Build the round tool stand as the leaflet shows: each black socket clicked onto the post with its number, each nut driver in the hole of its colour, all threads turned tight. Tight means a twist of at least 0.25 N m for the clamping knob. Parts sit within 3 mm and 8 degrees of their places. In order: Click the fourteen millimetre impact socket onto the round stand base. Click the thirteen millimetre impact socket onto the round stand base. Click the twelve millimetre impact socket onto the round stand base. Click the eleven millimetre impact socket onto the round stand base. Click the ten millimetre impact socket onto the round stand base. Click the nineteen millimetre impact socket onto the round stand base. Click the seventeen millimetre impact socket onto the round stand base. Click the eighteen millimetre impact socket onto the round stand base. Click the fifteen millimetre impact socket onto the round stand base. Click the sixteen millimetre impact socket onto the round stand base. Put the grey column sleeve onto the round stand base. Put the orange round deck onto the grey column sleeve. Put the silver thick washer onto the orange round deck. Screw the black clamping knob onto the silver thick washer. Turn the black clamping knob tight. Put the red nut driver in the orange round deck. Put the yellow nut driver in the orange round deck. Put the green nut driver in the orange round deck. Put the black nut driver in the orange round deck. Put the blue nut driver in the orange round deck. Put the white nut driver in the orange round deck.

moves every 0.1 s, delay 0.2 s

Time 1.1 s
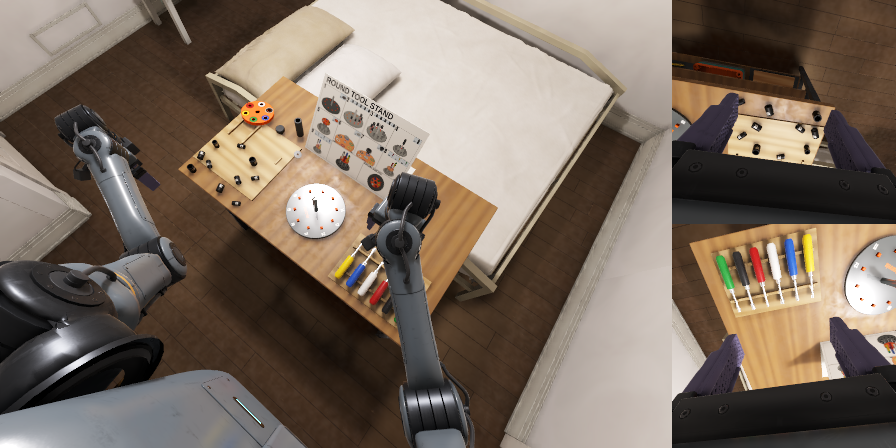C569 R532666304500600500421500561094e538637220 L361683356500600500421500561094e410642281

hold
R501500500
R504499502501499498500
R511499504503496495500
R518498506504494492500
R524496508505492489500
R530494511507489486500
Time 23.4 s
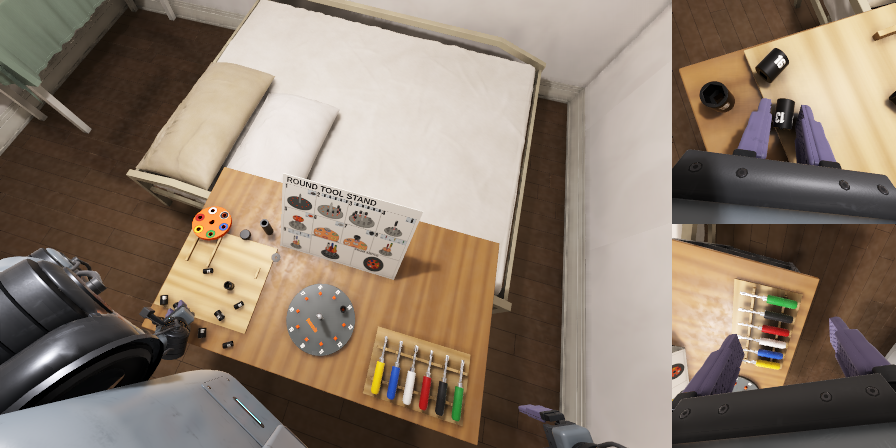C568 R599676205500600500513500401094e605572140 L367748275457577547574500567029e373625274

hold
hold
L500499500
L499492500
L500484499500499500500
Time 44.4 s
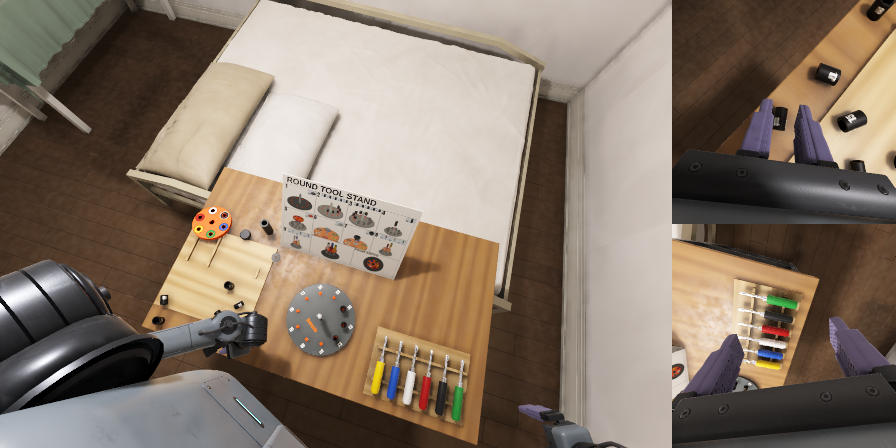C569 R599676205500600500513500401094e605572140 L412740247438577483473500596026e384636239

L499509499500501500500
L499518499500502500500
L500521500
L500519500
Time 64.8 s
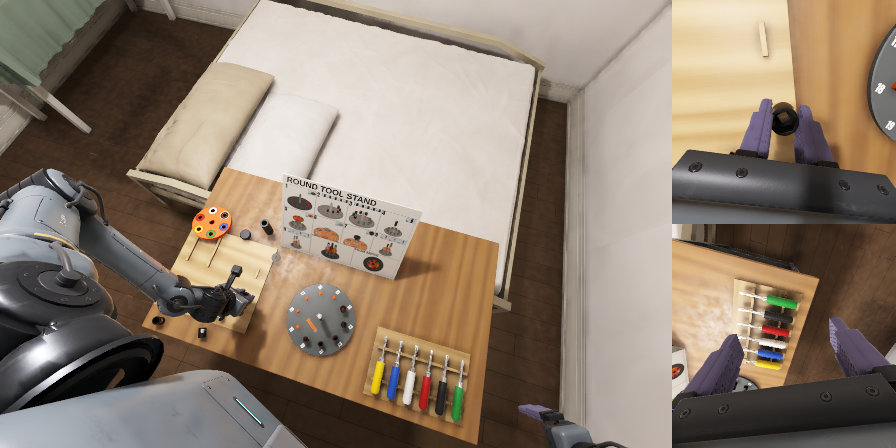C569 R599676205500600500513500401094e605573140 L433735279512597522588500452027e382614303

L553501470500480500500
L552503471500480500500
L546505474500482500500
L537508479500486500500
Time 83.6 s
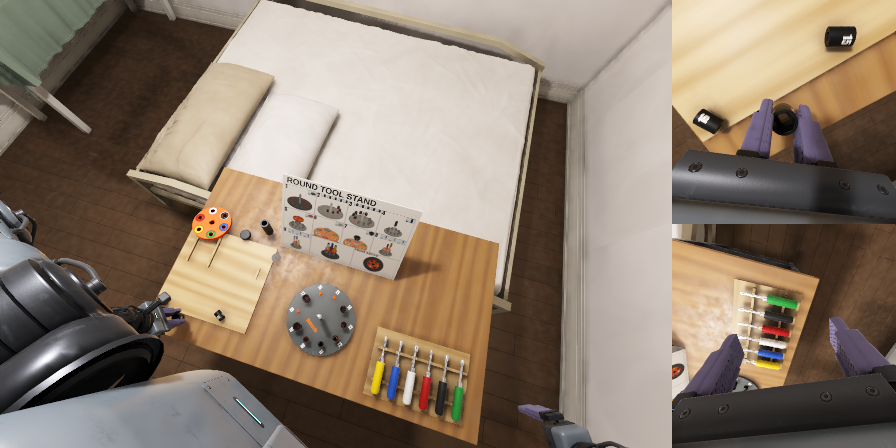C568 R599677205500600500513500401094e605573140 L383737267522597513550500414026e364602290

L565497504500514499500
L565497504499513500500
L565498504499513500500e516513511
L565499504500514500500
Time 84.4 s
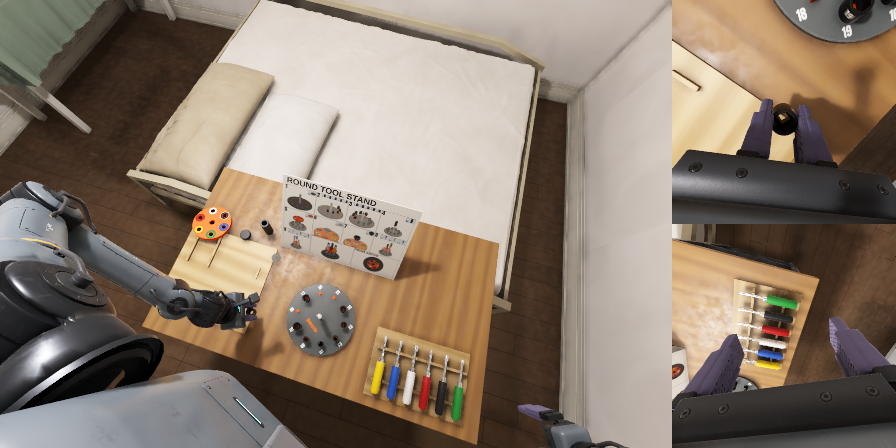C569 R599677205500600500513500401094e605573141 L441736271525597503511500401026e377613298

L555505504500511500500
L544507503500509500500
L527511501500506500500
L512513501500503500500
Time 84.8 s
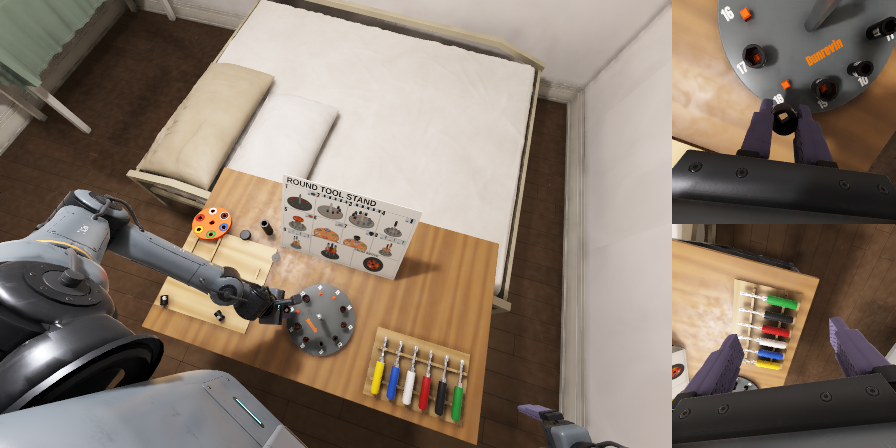C568 R599677205500600500513500401094e605573141 L465738272525597499493500400026e390624300

L503509500
hold
hold
hold
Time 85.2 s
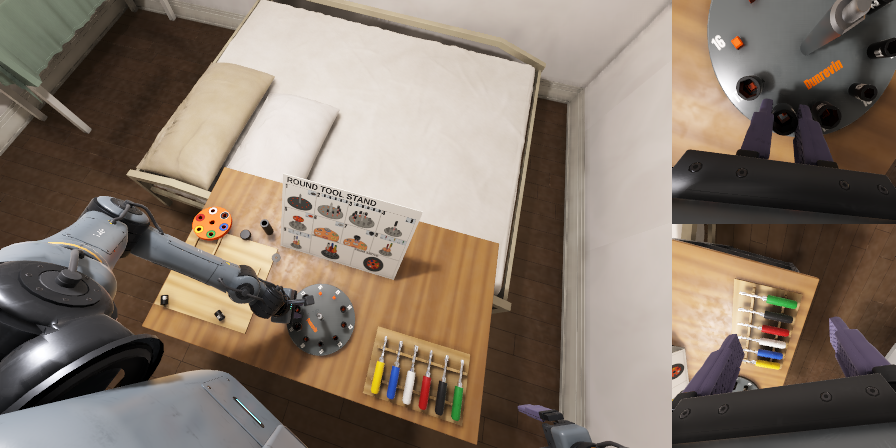C569 R599677205500600500513500401094e605573141 L468742273525597498490500400026e394627300

L499500499
L499503498499500500500
L499505498499501499500
L500506498
L500507499
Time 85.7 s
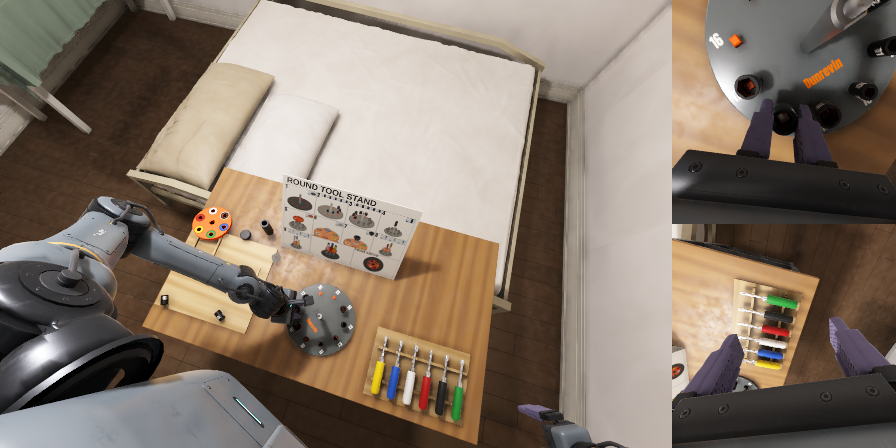C569 R599677205500600500513500401094e605573141 L468743272526597497490500401026e394627299

L500507500
L500506501
L499507500
L499506500
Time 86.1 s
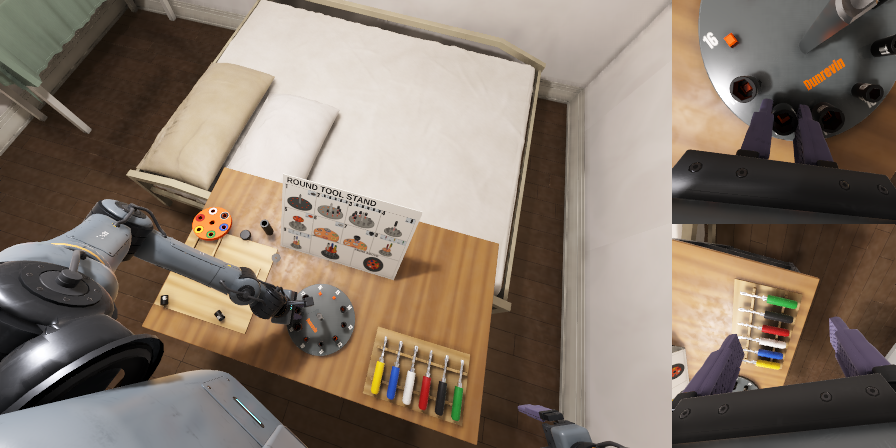C568 R599677205500600500513500401094e605573140 L468746272526596497490500401026e395628298

L499505500
L499505500
L499506500
hold
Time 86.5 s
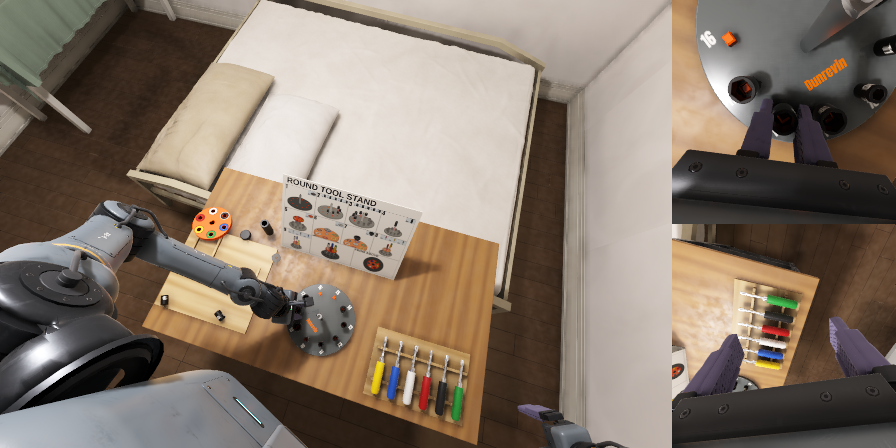C568 R599677205500600500513500401094e605573141 L468747272527596497490500401026e396629298

L499503500
hold
hold
L500500500500500500511
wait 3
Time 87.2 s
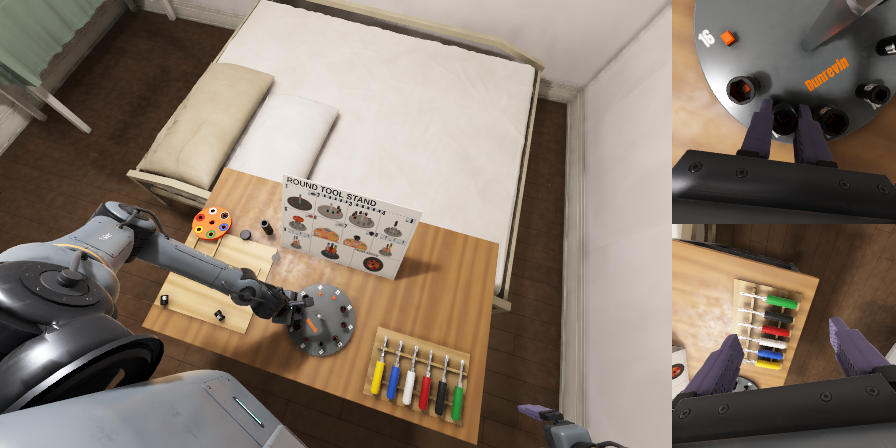C568 R599677205500600500513500401094e605573140 L468747272526596497490500401027e396629298

hold
L500500500
L500496500
L499488500
L496481500500501502500
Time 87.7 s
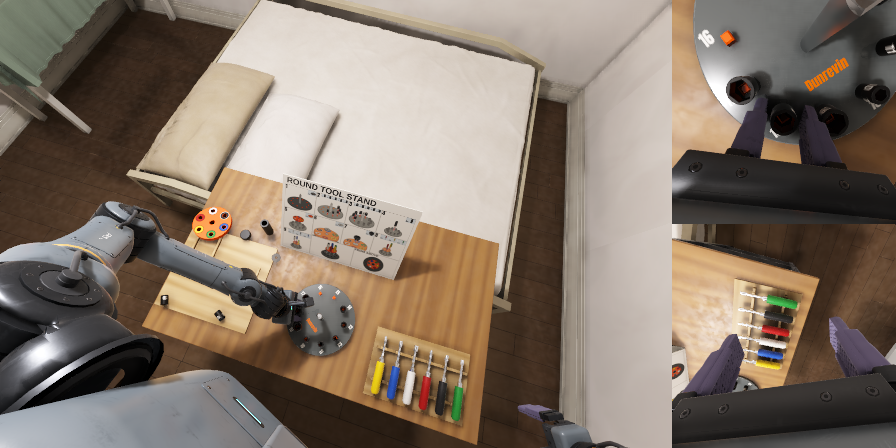C569 R599677205500600500513500401094e605573140 L468747272526596497490500401037e396629298

L491476499500502504500
L479479499502506509495
L462486498503511515500
L451492497504515520500
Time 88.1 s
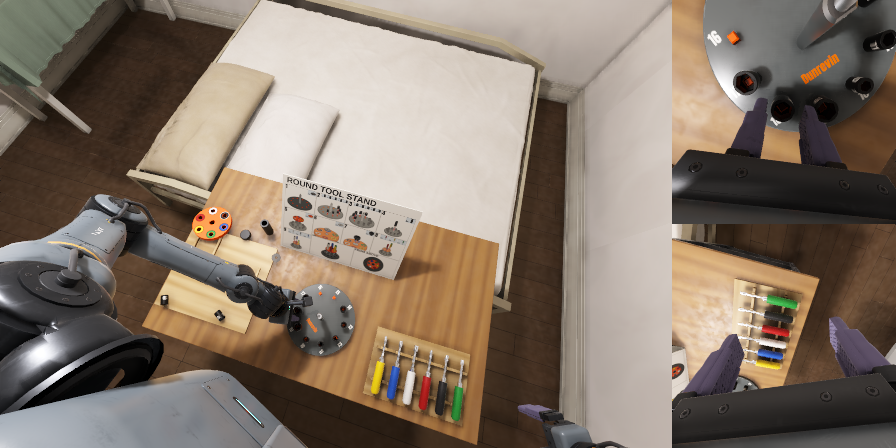C569 R599677205500600500513500401094e605573140 L465739271522598497487500401037e392624301

L444495496506517523500
L441498496508518524500
L440499496510518523500
L441500497512518523500
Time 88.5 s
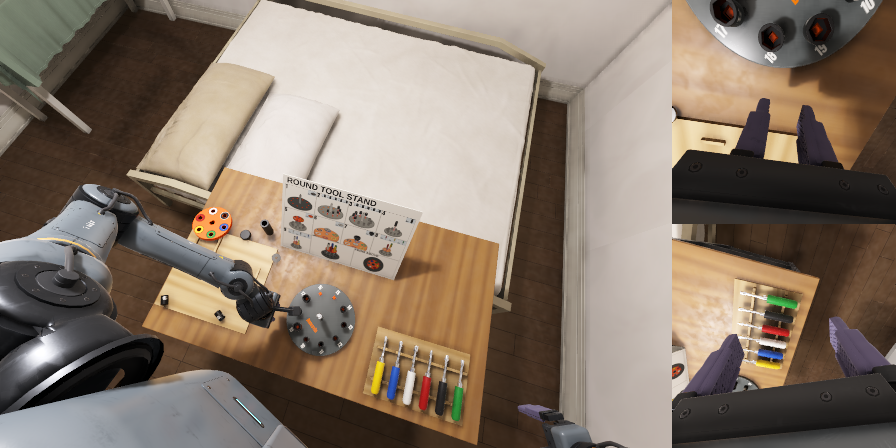C568 R599677205500600500513500401094e605573140 L443735270492600503465500406032e391622303

L441502497513518522500
L445504497513517520500
L449506497513516518500
L460508497511513513500
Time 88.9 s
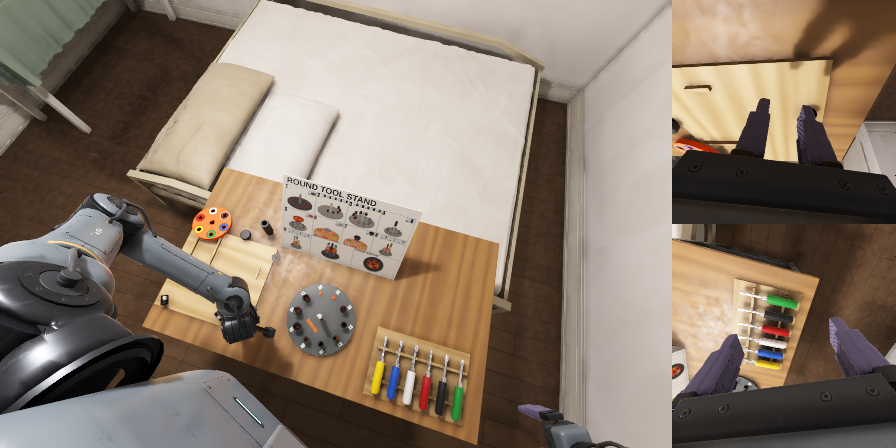C568 R599677205500600500513500401094e605573141 L418735269464590526441500419032e393627298

L474509499508508509500
L486507501505504505500
hold
hold
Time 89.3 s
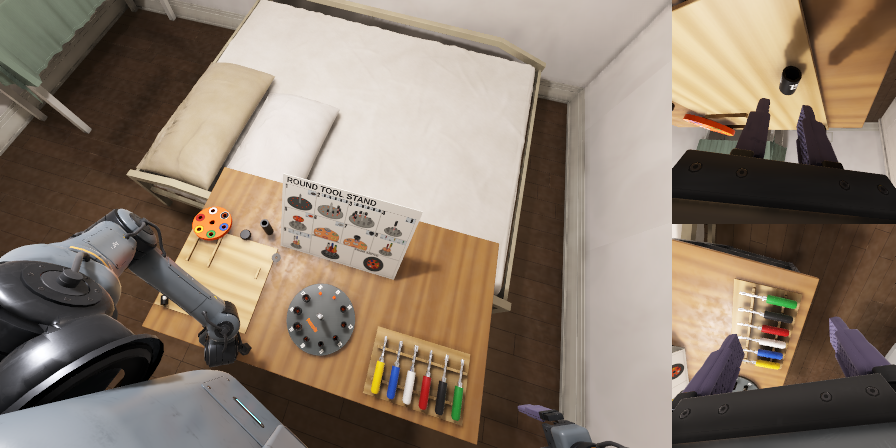C569 R599677205500600500513500401094e605573141 L403739268455577545429500430032e397632293

hold
hold
hold
L501509501
L501518502501500500500
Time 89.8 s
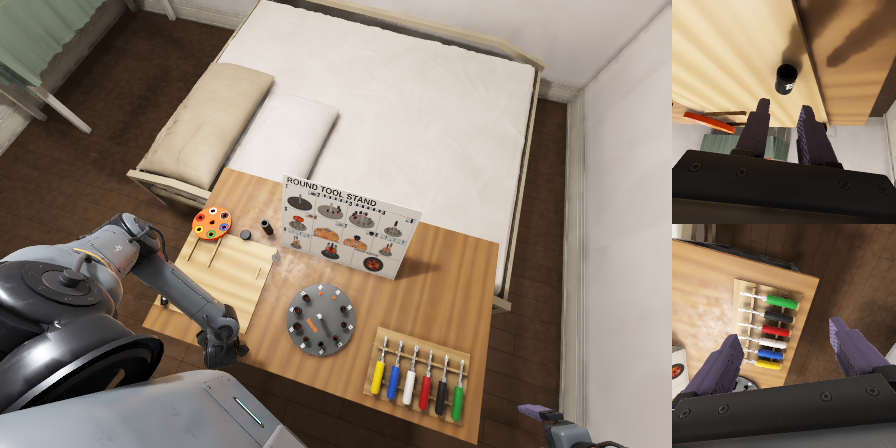C569 R599677205500600500513500401094e605573141 L402739268455577546428500430032e397633293

L502521502
L501519501
L500513500
L501507499500500500468
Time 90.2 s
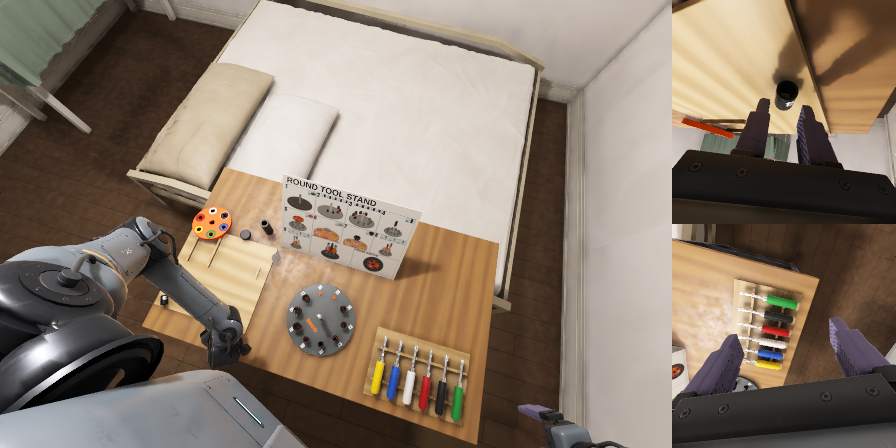C569 R599677205500600500513500401094e605573141 L402746269455576547428500430032e404637292

L500503500
hold
hold
hold
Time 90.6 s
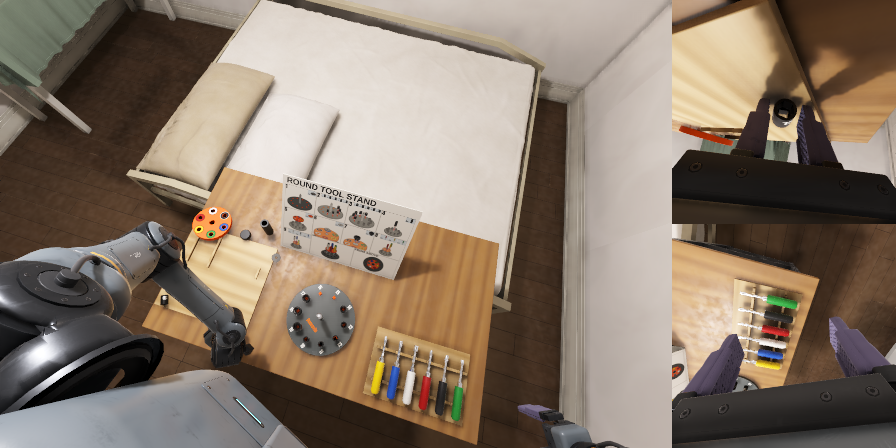C569 R599677205500600500513500401094e605573141 L402749269455576547428500430024e405638291

hold
L500499501
L500492501
L501484500499500500500
L504477500498500498500
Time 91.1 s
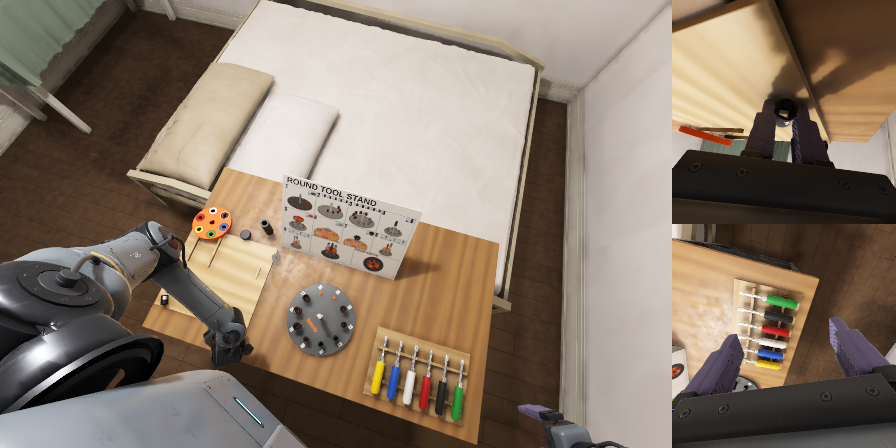C569 R599677205500600500513500401094e605573141 L402748269455576547428500430021e404637292

L512474502496500496500
L527476505491501492500e489478525
L541480507487501487500
L548484508484501484500
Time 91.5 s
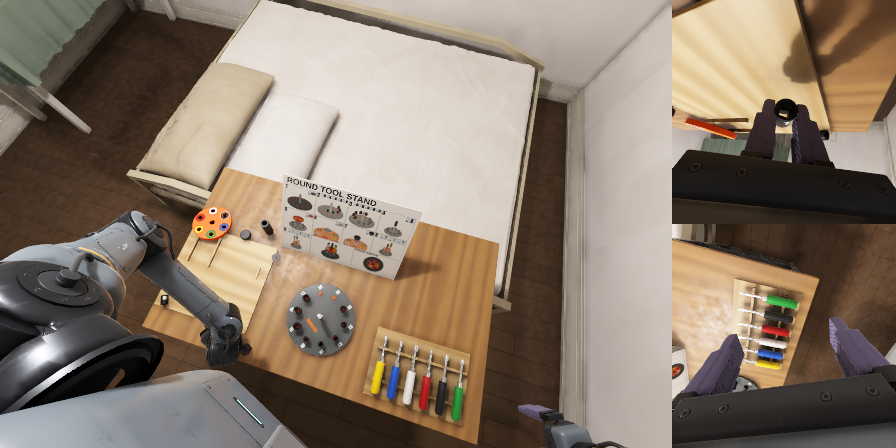C569 R599677205500600500513500401094e605573140 L406738269459581542428500430021e398630299

L551488507482502483500e517466542
L552492508481502483500
L553495507480502483500
L554496507480502483500
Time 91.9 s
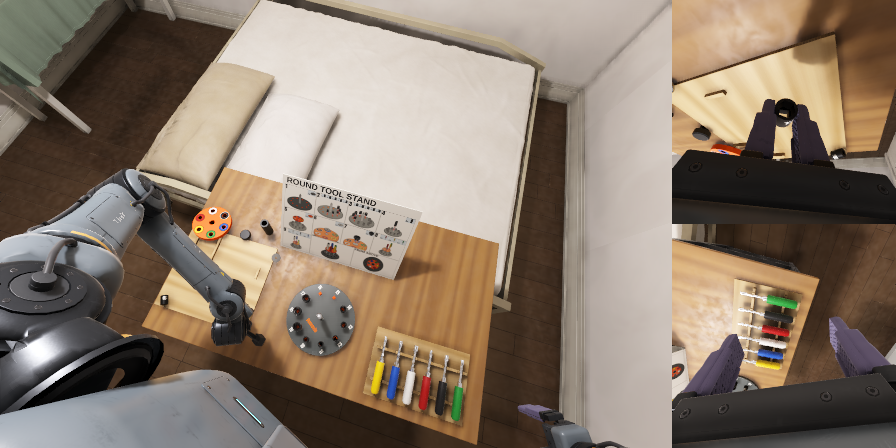C569 R599677205500600500513500401094e605572141 L427732273481596521426501432021e404616316

L553497507481502483500
L551499508481501483500
L551500508481501484500
L550500508482502484500
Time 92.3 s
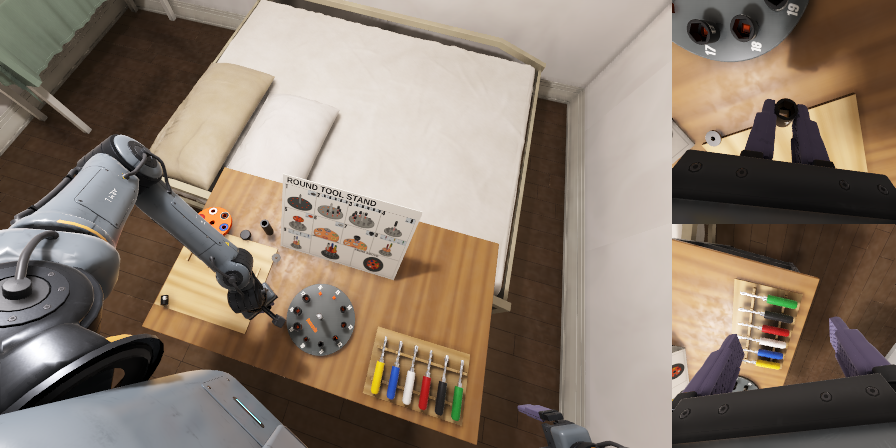C568 R599677205500600500513500401094e605573141 L450730276506600493425500434021e405608321

L550502507482502484500
L548504507482501485500
L548505507482501485500
L546507507483501486500
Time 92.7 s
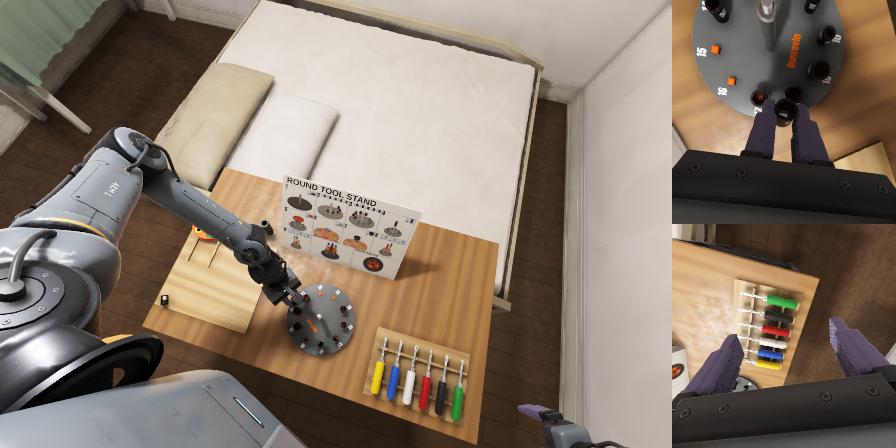C568 R599677205500600500513500401094e605573141 L472731279528590466423500436021e411610323

L543510507484501487500
L536513505487501489500
L526516503490501492500
L514517502495500496500
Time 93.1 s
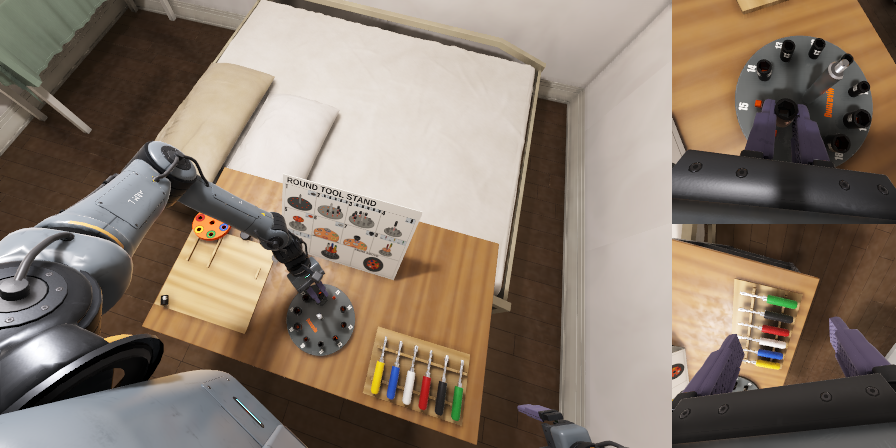C568 R599677205500600500513500401094e605573141 L491735282544571445422500438021e424619319

L505515501498500498500
L500509500
hold
hold
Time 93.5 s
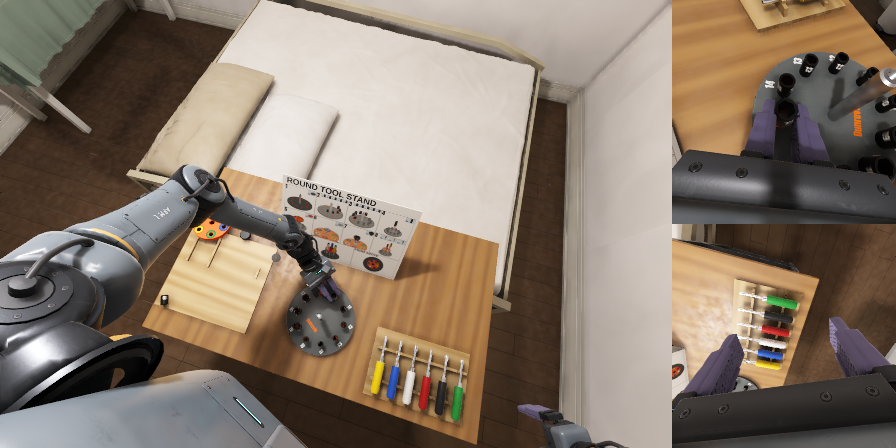C569 R599677205500600500513500401094e605573141 L497741283548564440421500438021e430626314

hold
L500500501
hold
L501502500501501501500
L501505500
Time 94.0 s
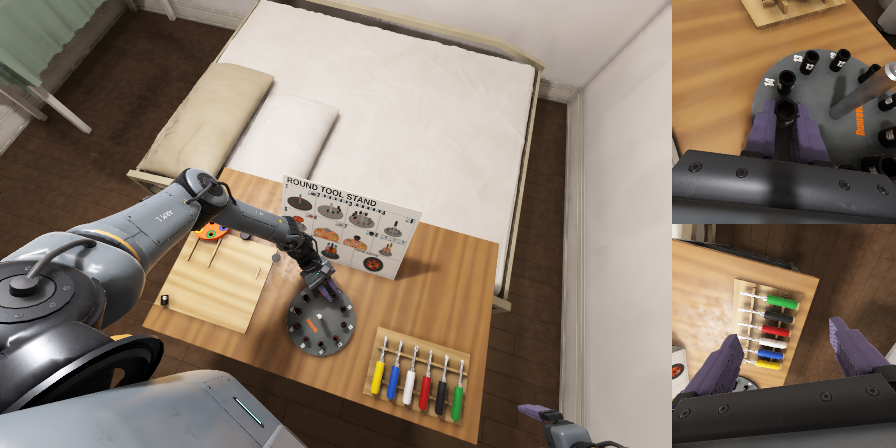C569 R599677205500600500513500401094e605573141 L497742283548564440421500438021e430626314

L501506500500501500500
L500507499500501500500
L500506500
L500506500
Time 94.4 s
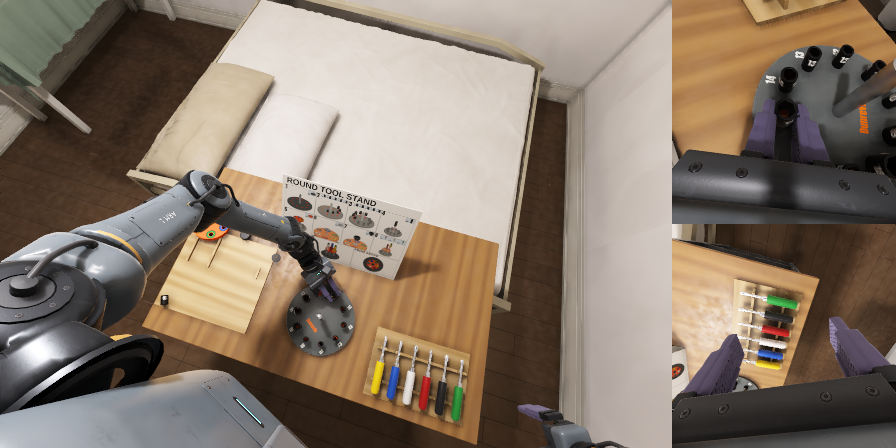C568 R599677205500600500513500401094e605573141 L497744283546565439421500439021e433627312

L500506501
L500506501
L500505501
L500505501
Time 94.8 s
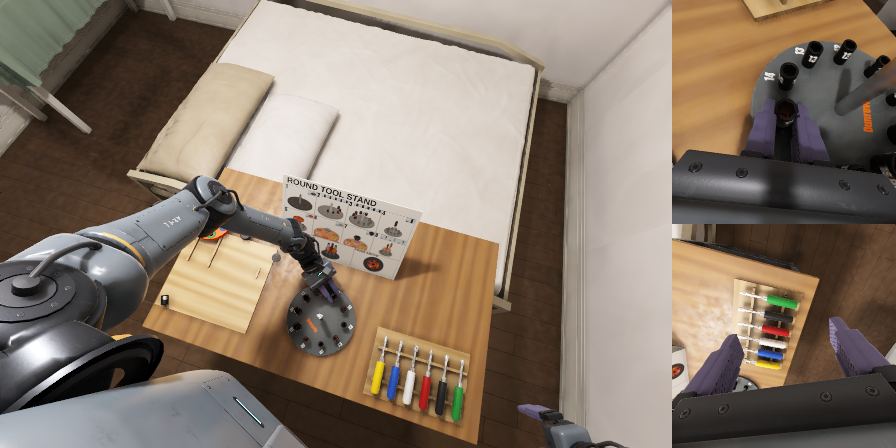C569 R599677205500600500513500401094e605573141 L497746283546564439420500440021e434629311

L500505501
hold
hold
L500502501
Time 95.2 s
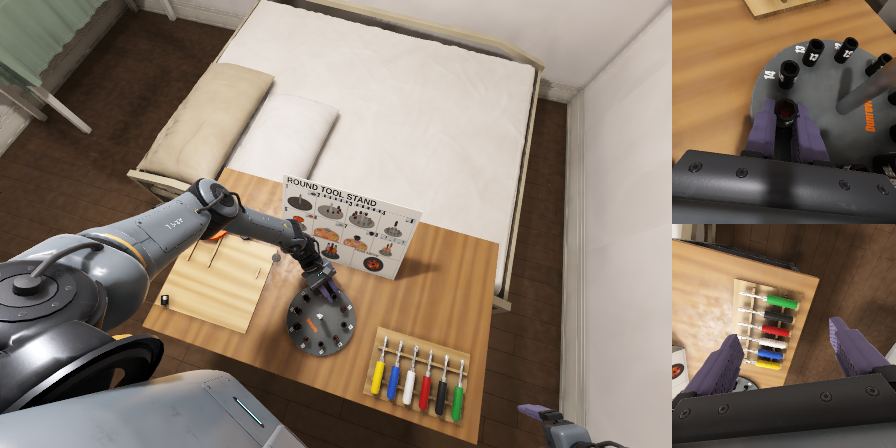C569 R599677205500600500513500401094e605573141 L497747283546564439420500440021e435629310

hold
hold
L500500500500500500512
hold
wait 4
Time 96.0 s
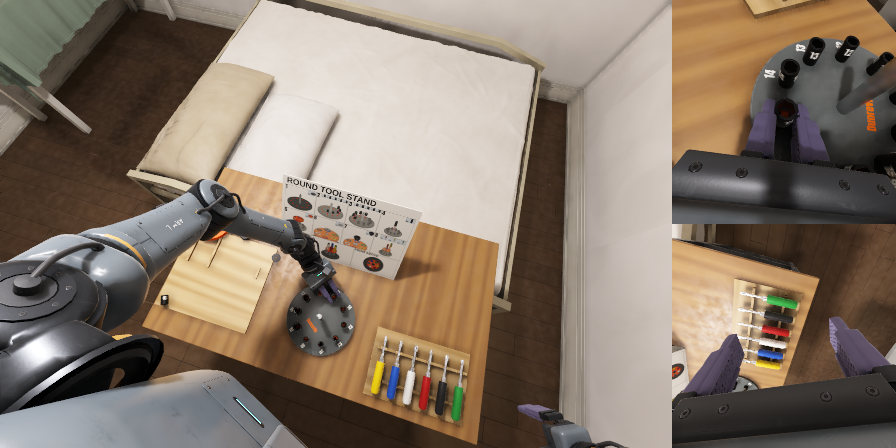C569 R599677205500600500513500401094e605573141 L497747283546564439420500440024e435629310

L500499500
L500493501
L500485501501499501500e492486515
L496479501501498501500e485481519
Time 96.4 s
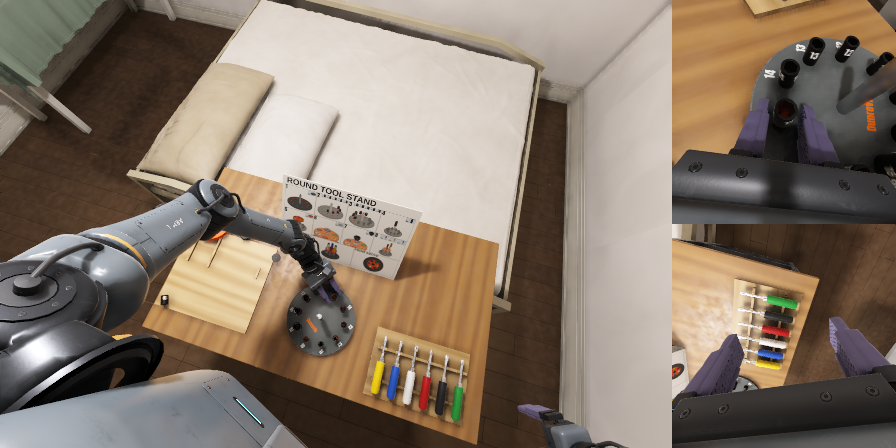C569 R599677205500600500513500401094e605573141 L497746282546564439420500440033e434628311

L491478501502495501500
L477484500505488504500
L464491500507481508500
L455495500508476510500
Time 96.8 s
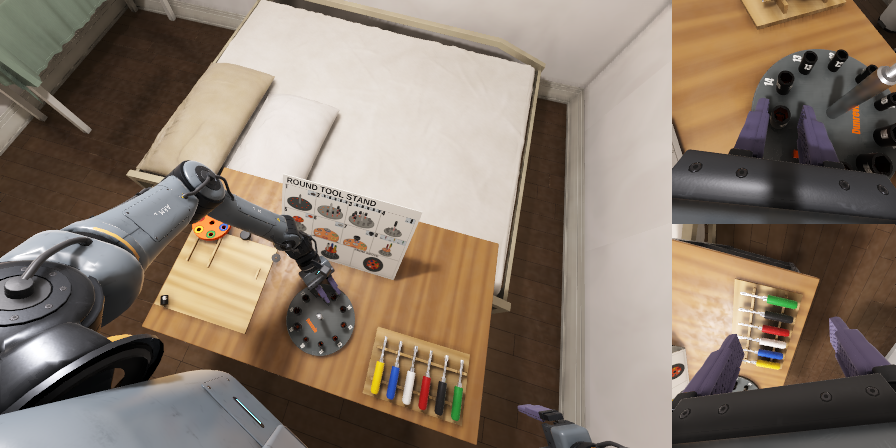C568 R599677205500600500513500401094e605573140 L494738283548568444424500435033e422620318

L453496502508473511500
L450497501508472512500
L448498501507472514500
L447499501505472515500
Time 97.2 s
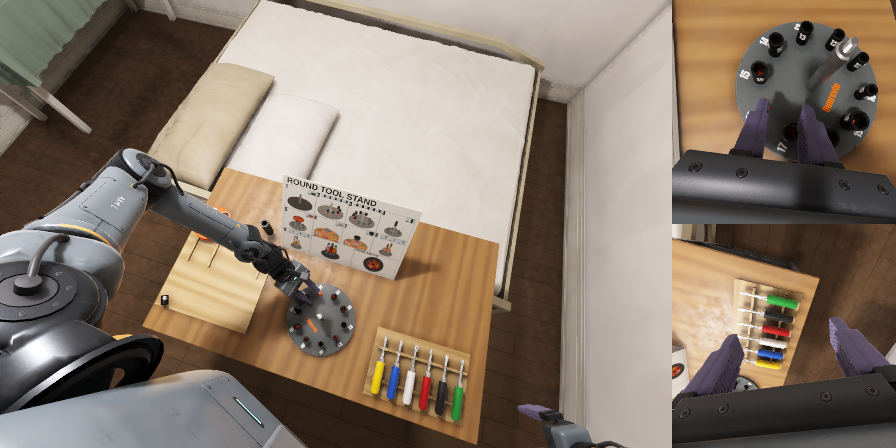C568 R599677205500600500513500401094e605573140 L474735283552581472454499411033e399613315

L447499501503472515500
L446500500501471515500
L446500500500471515500
L447500500499472515500
